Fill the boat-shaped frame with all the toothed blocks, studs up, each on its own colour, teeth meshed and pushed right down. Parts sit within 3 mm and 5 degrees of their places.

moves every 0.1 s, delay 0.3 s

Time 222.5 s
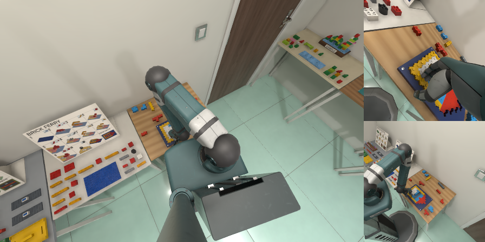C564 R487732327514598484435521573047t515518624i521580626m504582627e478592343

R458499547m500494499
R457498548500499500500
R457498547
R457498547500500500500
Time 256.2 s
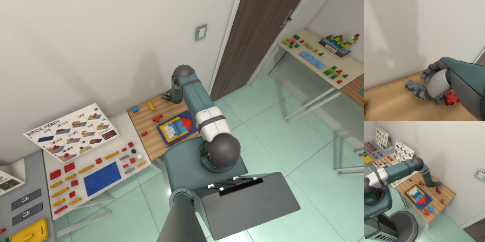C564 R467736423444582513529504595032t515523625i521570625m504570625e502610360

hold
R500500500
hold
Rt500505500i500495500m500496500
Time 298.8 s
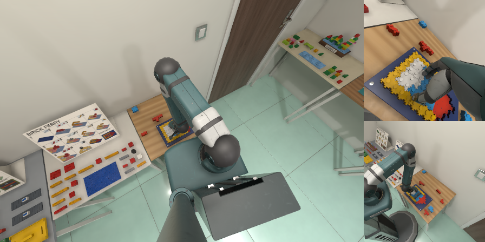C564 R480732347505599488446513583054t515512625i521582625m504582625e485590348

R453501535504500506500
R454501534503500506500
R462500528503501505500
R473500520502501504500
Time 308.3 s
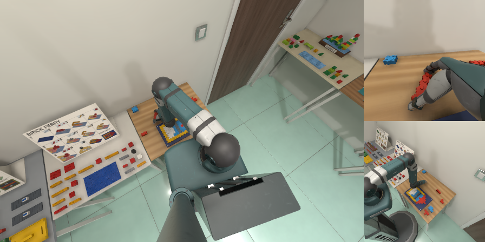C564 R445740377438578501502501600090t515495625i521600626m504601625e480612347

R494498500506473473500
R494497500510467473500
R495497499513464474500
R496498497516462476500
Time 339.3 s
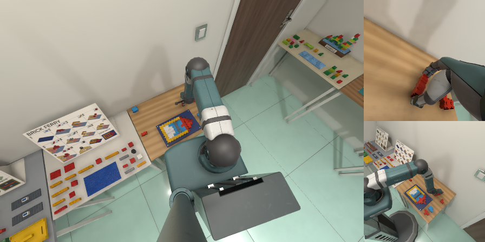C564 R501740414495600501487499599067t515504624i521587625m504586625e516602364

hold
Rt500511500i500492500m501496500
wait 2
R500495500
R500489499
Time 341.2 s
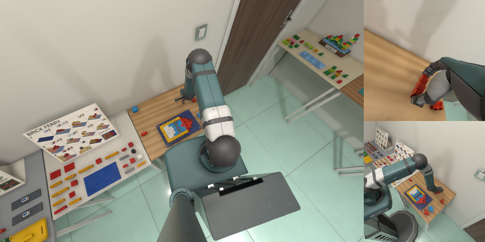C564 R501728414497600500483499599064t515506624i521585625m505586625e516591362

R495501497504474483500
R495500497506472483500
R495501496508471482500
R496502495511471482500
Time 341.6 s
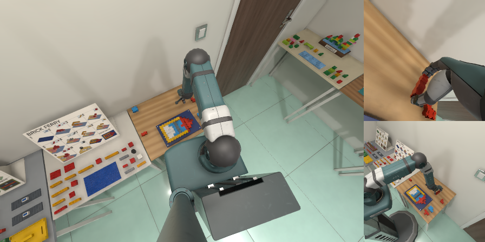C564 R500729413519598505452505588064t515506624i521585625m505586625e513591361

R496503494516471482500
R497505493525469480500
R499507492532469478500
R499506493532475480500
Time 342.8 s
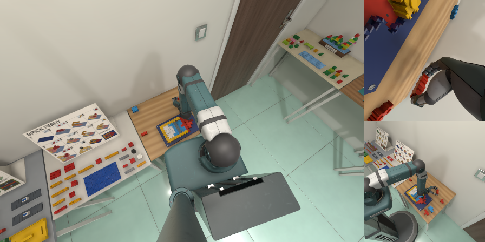C564 R498730411536544582407517531064t515506624i521585625m505586625e506610361

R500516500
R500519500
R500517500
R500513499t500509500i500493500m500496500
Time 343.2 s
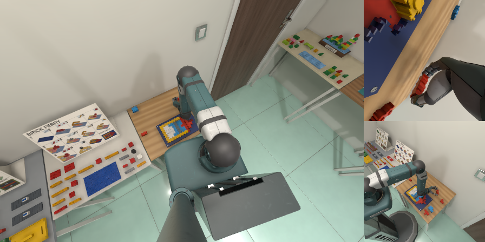C564 R498733412536544583407517531064t515506624i521585625m505586625e506614361

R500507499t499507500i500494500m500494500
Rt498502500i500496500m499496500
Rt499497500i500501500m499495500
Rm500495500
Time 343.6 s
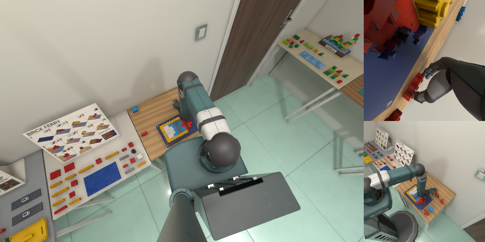C564 R498739411536544583407517531046t516517624i521577625m505581625e507619361

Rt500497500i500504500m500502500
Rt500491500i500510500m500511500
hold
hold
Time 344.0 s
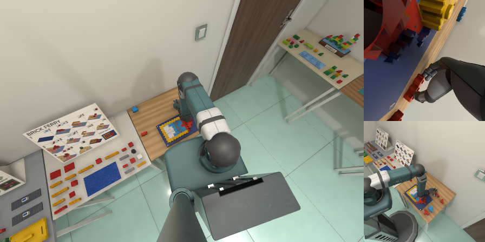C564 R498739411536544582407517531045t515516624i521577625m504575625e507619361

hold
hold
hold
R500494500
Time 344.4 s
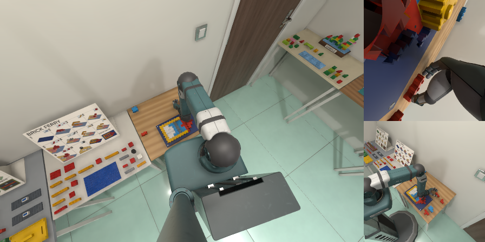C564 R498739411536544582407517531063t515507624i521586625m504586625e507619361

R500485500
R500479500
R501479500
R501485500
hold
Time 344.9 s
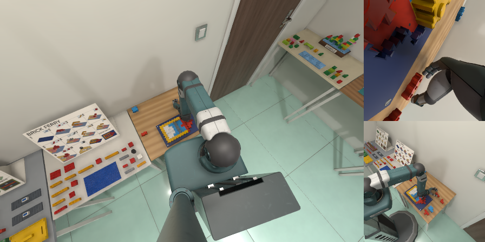C564 R498735411536544583407517531064t515507624i521586625m504586625e506614361

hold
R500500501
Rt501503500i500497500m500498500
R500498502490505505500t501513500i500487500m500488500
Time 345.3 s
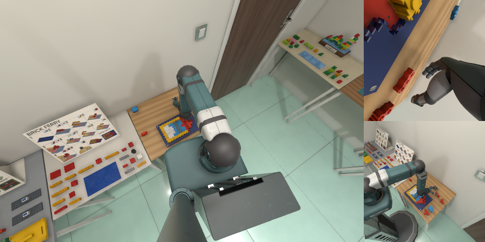C564 R498730411536544582407517531064t515507624i521586625m504586625e506610361

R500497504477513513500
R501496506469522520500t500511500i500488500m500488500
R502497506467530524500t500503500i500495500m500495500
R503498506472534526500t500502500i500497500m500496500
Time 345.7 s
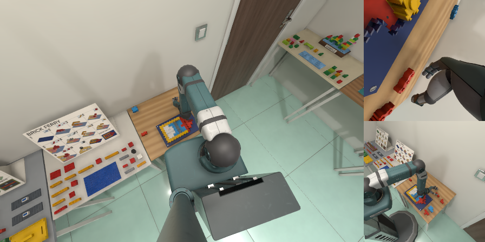C564 R498730412537554576407516534050t515514625i521579625m504580625e507604361

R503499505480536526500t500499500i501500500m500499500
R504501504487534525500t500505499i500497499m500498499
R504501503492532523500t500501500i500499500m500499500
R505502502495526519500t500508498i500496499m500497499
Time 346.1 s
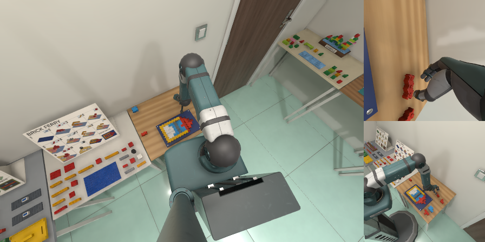C564 R499731412534590529426506567036t516520625i521571625m504572625e511594362

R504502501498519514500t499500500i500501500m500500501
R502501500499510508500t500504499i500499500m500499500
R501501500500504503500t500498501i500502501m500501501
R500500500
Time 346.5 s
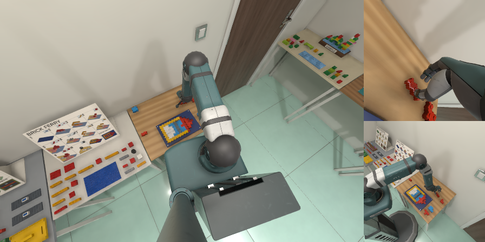C564 R500732413512599508460497592029t516525624i521568625m504570625e514595362

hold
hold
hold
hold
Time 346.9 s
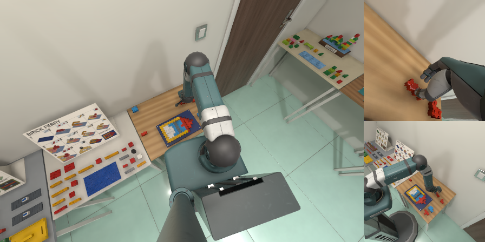C564 R500732413508599508466495594032t515523624i521570625m504571626e514595362

hold
R501508500
R502516500500501500500
R502518500500501501500
R501516500
R501509500
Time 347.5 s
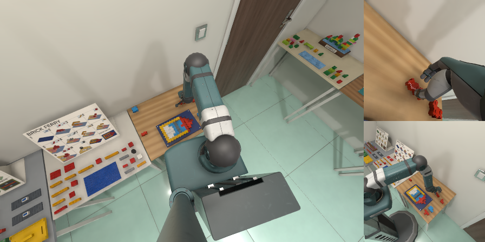C564 R500735413508599508466495594032t515523624i521570625m504571626e514598363

hold
hold
R500500500
Rt500505500i500495500m500494500
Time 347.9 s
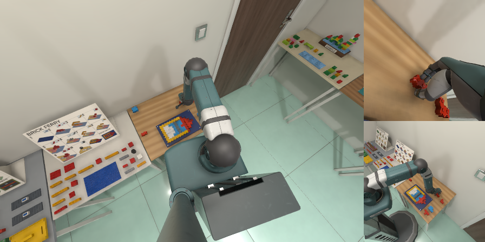C564 R501740413507599508467495594032t515523624i521570625m504571626e514602363

hold
Rt500502500i500499500m500498500
Rt500505499i500497499m500498499
R500500500499502501500t500502499
R501500501498510507500t500503499i500496499m500497499
R503500501496519514500i500498500
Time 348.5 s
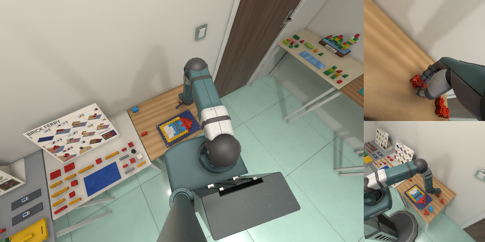C564 R501740413507599508467495594024t515527624i521567625m504566626e514602363

R504500501495526519500t500502500
R505501500495531523500
R505502499497534526500
R505502498500534528500m500499500
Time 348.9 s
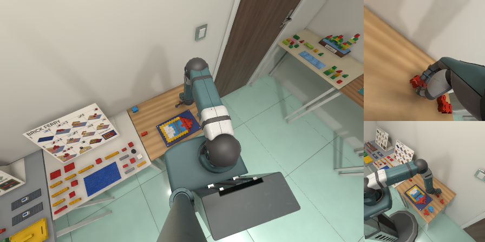C564 R501740413495600503486496599020t515529624i521564625m504564625e516603364

R505502497505531528500i500498500
R505503497510527528500
R504503496515521526500
R503503495517515522500
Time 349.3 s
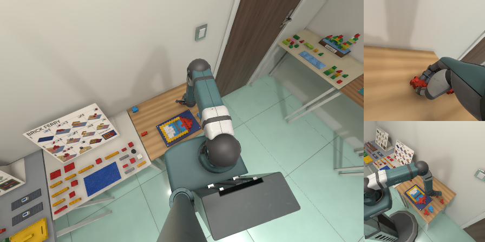C564 R501740413460591512534502594019t515529624i521564625m504564625e518607364

R502502497512508513500t500501500i500499500
R501501499505503505500
R500500500t500501500m500500501
Rt500501500
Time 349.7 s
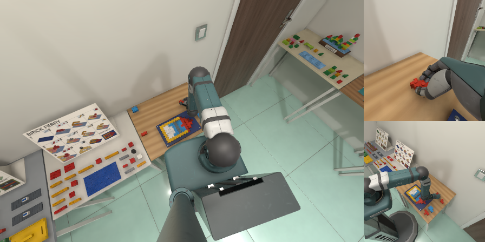C564 R502740412440568542558501582020t515529624i521565626m504563625e519619364

Rt500501500i500499500
Rt500501500i500499500m500500499
Rt500499500i500501500m500501499
Rt500497500i500504500m500503500
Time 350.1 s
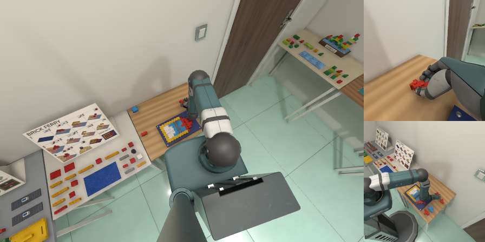C564 R502740412439566544558500581021t515528625i522565626m504563626e519620364

Rt500495500i500506500m500506500
Rt500495500i500506500m500506501
Rt500497500m500505500
Ri500501499
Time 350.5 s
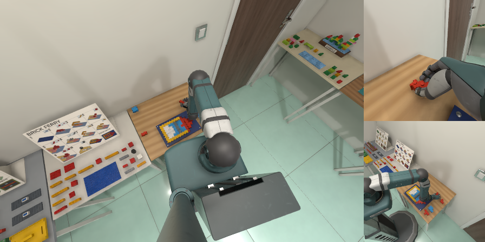C564 R502740412439566544558500581025t515526625i522567626m504565625e519620364

hold
hold
R500499500
R500493500
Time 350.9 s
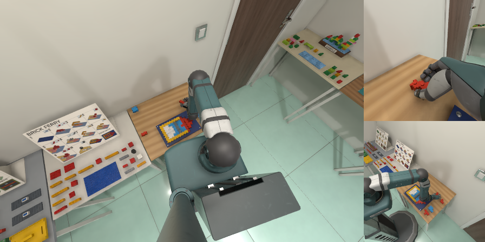C564 R502740412439566544558500581033t515523625i522571625m504571625e519620364

R500486500
R500482500
R500483500
R500489501
hold
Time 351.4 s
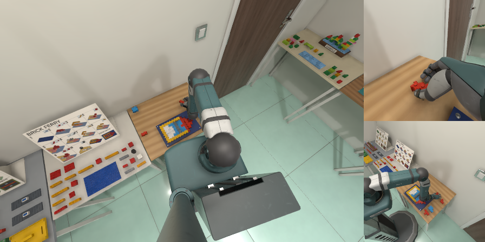C564 R502736412439566544558500581033t515523625i522571625m504571625e519615364

R499500500
hold
hold
hold
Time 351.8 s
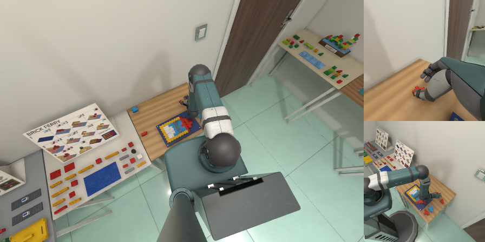C564 R502733412439566544558500581033t515523625i522571625m504571625e519612364

R499498501495494491500t500488500i499511500m500512500
R498497503489487480500t500479500i499521500m500521500
R496496504485478471500
R495497504484470466500
R495497503487465466500
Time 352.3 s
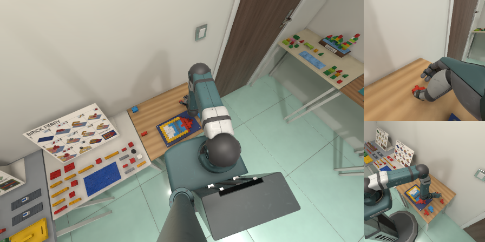C564 R502732412445577534551499586052t515513625i521581625m504581625e519607364

R495498502492463469500
R495499500497462471500
R495500498501461473500
R495500497505461474500
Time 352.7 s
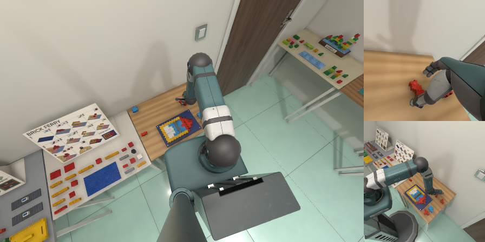C564 R501732412481598500506501600075t515502625i521592625m504592625e517595363

R495501496509462476500
R496502494513462476500
R497503493516464476500
R498502494516471480500
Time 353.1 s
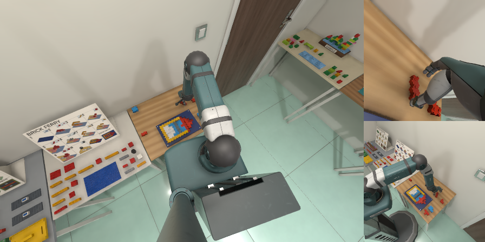C564 R501732412519598507452503588075t515501625i521592625m504592625e514594362

R499502496514480486500
R500501497509489492500
R500501499
hold
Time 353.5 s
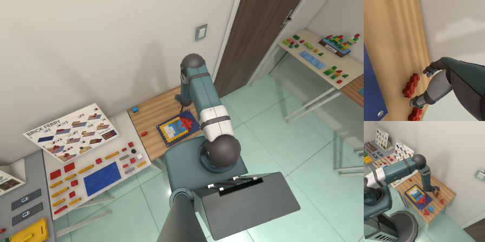C564 R501733411536585539421506561075t515501625i521592625m504592625e510598362

hold
hold
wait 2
R500507498505496497500
R500515497509492494500
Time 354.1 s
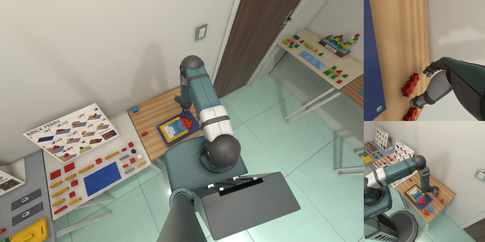C564 R501733411537582543419506558075t515501625i521592625m504592625e510598362

R499519497507493495500
R499517499
R500510500
hold
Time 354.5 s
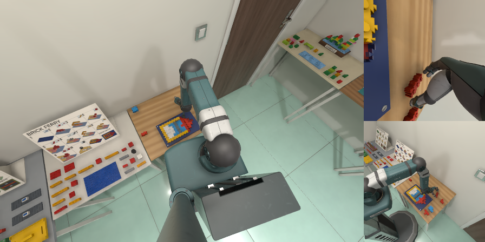C564 R501738410538576552415506552075t515501625i521592625m504592625e509605362

hold
hold
Rt500504500i500495500m500495500
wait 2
Ri500498500m500499500
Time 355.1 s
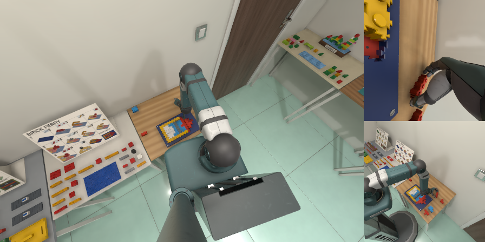C564 R501740410538576553415506552074t515502625i521591625m504591625e509608362

Rt500504500i500496500m500499500
Rt500501500i500498500
Rt500503500i500497500m500498500
Rm500499500
R500500501496504503500t500504500i500496500m500498500
R501499503489512509500
R501497505484521516500t501503500
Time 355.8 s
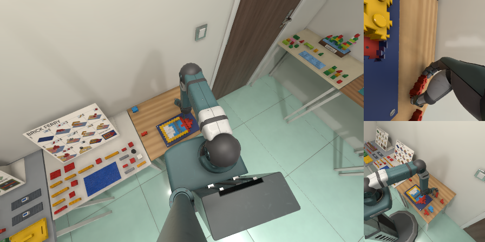C564 R500740410538576553415506552065t515506625i521586625m504586625e509608362

R502496505482529522500t501502500
R502497504484531523500t501501500i500498500
R502497504488528520500i500499500
R502498503493520514500
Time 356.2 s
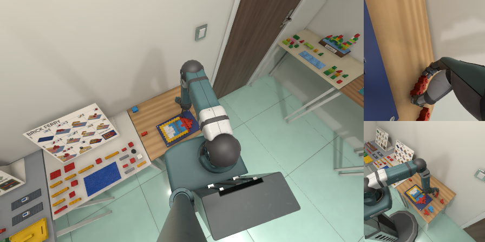C564 R501740411530592526431502573063t515506624i521584625m504585625e511603363

Rt500501500i500500501
R500500500500502502500
hold
R500500500500500500500
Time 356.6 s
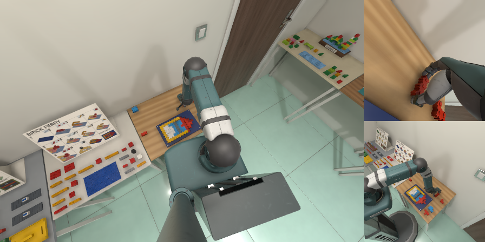C564 R501740411516598508455500590064t515506624i521585625m504585625e513601363

Rt500501500m501500500
Rt500501500m500500501
Rt500498500i500502500m500502500
Rt500497500i500503500m500502500
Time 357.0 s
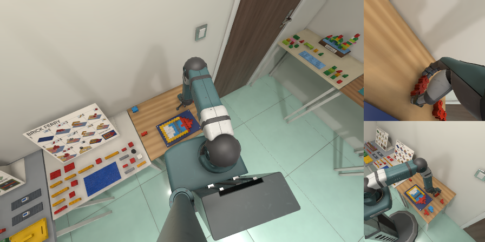C564 R501740411515598508456499590064t515506624i521585626m504585625e513602363

hold
Rt500499500m500503500
Ri500501500m500502500
Ri500502500
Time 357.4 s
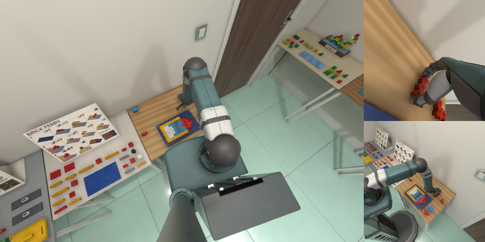C564 R501740411515598508456499590069t515504624i521587626m504589625e513601363

hold
Ri500501499
hold
Rt501505500i500495500m500492500
Ri500494500
Rt501505500m500492500
Rt500504500m500492500
Rt501507500i500496500m500491499
Rt501510500i500496500m500490498
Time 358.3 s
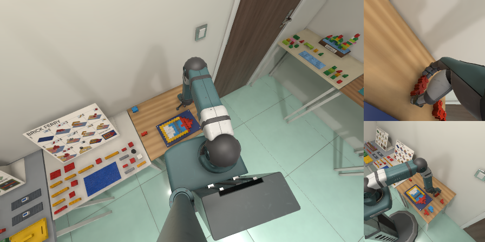C564 R501740411515598508456499590063t516506624i521585625m504584626e513601363

Rt501513500i500495500
Rt500514500m501490498
Rt500516500i499497500
hold
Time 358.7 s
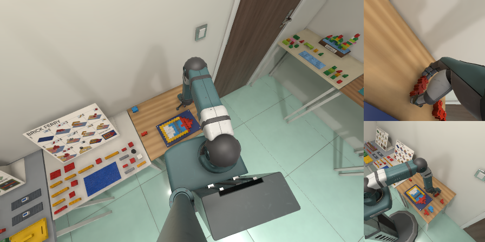C564 R501740411516598508456499590061t517506624i521582625m504581626e513601363

hold
R500493499
R500486496
R502480485500499500500
R504477471
R506480459500498499500
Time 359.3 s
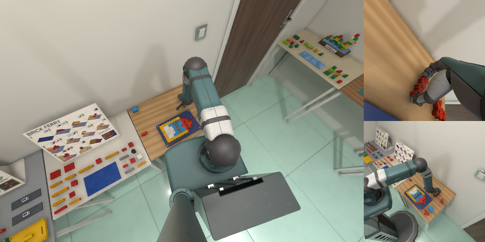C564 R501738411515598508456499590060t517507625i521582626m504581626e513598363

R506487452500498499500
R507493447500497499500
R508497444499497499500
R508500444499497499500
